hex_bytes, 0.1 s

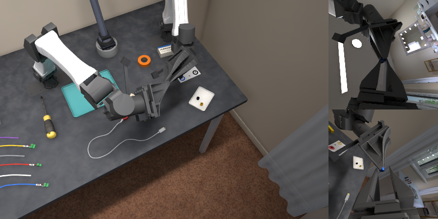R 24 664 468, 89 23 40, 39 -84 -38, 30. L 34 670 483, -26 -38 -89, 71 55 -44, 12. Camera 1730, 3 87 49, 100 -4 0

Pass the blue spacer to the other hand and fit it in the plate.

8008008008008008009907EE7FB7FD800800800FAC
